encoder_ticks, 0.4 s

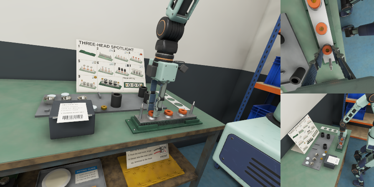R joints -38 27 -22 128 21 28 88, 382 115 70, 0 0 -100, -100 -1 0, 34. Torso joints 363. Base. Camera -16 397 291, 83 -45 -33, -42 -89 15
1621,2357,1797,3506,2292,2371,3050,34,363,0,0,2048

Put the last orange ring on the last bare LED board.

1612,2343,1786,3507,2281,2383,3059,19,363,0,0,2048
